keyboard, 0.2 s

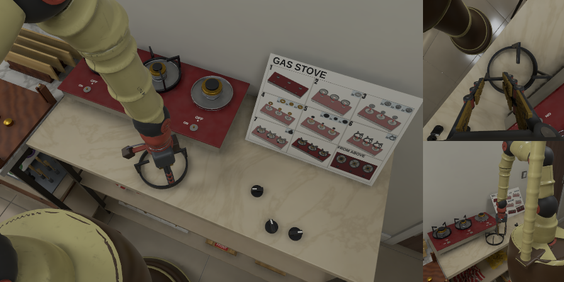R -140 853 391, 0 100 0, -35 0 94, 46. Base. Camera 1790, -1 87 50, 100 1 0

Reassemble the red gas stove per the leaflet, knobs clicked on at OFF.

> x19
